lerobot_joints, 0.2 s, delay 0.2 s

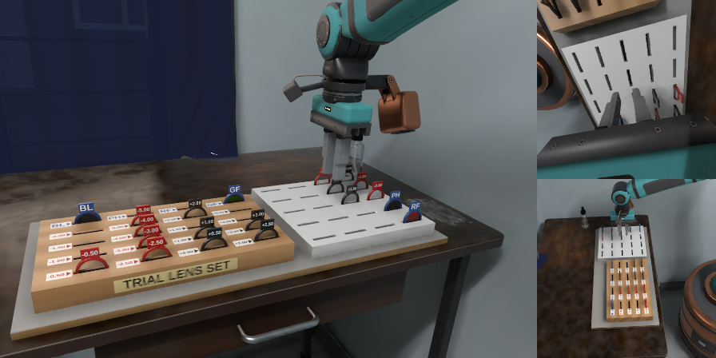R joints 7 1 110 1 69 82, 641 -66 105, 0 1 -100, 100 1 0, 22. Camera 68 317 338, 85 -39 -35, -40 -92 4
{"j1.pos": 6.7, "j2.pos": 0.8, "j3.pos": 110.1, "j4.pos": 0.6, "j5.pos": 69.1, "j6.pos": 82.3, "grip.pos": 20}

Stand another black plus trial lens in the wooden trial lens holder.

{"j1.pos": 11.1, "j2.pos": 2.7, "j3.pos": 109.3, "j4.pos": 0.0, "j5.pos": 67.8, "j6.pos": 78.2, "grip.pos": 20}
